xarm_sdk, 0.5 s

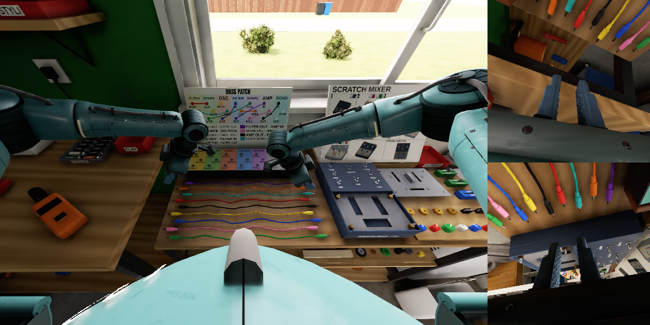R 451 -221 109, 0 -60 -80, 100 0 -1, 21. L 443 234 154, -6 54 -84, -98 -21 -6, 21. Base. Head 0 46. Camera 110 0 559, 70 0 -72, 0 -100 0
right.set_servo_cartesian([450.7, -220.9, 109.3, -179.5, 37.2, 90.4])
right.set_gripper_position(166)
left.set_servo_cartesian([442.9, 233.6, 153.9, -176.1, 32.9, -76.0])
left.set_gripper_position(164)
base.move(0.0, 0.0, 0.0)
head.move(-0.1, 45.9)

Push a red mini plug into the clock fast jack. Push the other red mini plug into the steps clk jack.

right.set_servo_cartesian([450.8, -220.9, 109.2, -179.5, 37.2, 90.3])
left.set_servo_cartesian([449.5, 245.0, 110.1, -180.1, 37.0, -89.1])
base.move(-0.1, 0.0, 0.0)
head.move(0.0, 45.8)
